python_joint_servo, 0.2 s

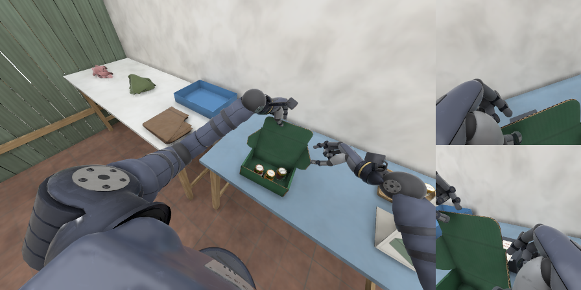R joints 38 32 -35 97 63 -46 35, 610 -64 240, 4 73 -68, 97 15 21, 34, tips 15 13 124, 15 81 126, 6 44 74, -10 41 66, -21 39 60. L joints 45 23 -30 103 27 -72 45, 654 96 302, 29 -38 -88, -95 -3 -30, 13, tips 15 -27 125, 15 -67 125, 6 -43 74, -10 -40 66, -21 -39 59. Torso joints 765. Base. Head 35 48. Camera 115 44 675, 55 38 -74, 57 -82 0
right.servo_j([0.655, 0.565, -0.614, 1.698, 1.097, -0.803, 0.608])
right.gripper.move(0.034)
right.move_thumb(0.015, 0.013, 0.124)
right.move_index(0.015, 0.081, 0.126)
right.move_middle(0.006, 0.044, 0.074)
right.move_ring(-0.010, 0.041, 0.066)
right.move_little(-0.021, 0.039, 0.060)
left.servo_j([0.784, 0.397, -0.529, 1.791, 0.478, -1.248, 0.787])
left.gripper.move(0.013)
left.move_thumb(0.015, -0.027, 0.125)
left.move_index(0.015, -0.067, 0.125)
left.move_middle(0.006, -0.043, 0.074)
left.move_ring(-0.010, -0.040, 0.066)
left.move_little(-0.021, -0.039, 0.059)
torso.move(0.765)
base.move(0.000, 0.000, 0.000)
head.move(0.610, 0.839)

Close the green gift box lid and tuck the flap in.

right.servo_j([0.667, 0.552, -0.576, 1.489, 1.499, -0.746, 0.144])
left.servo_j([0.767, 0.387, -0.537, 1.774, 0.458, -1.219, 0.788])
left.move_thumb(0.014, -0.027, 0.125)
left.move_middle(0.006, -0.043, 0.073)
